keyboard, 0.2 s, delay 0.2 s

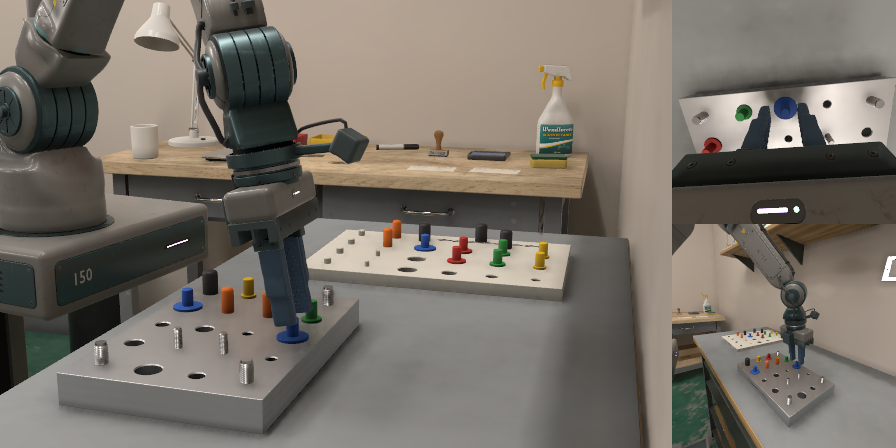R -42 253 783, 17 98 -6, -31 0 -95, 31. Camera 315, 0 22 98, 100 0 0

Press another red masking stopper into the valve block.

> d24 r1 w38
